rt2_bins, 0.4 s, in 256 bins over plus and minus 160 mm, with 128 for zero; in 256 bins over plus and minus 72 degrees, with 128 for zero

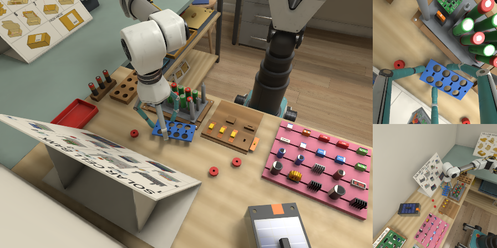R 618 -234 852, 0 0 -100, -22 98 0, 60, tips 0 -33 199, 34 19 199, -33 18 199. Base. Camera 939 54 1409, -52 -32 -79, -45 89 -7

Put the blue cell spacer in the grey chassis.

0 106 124 193 128 129 121 189 128 128 128 128 128 128 128 128 128 128 128 128
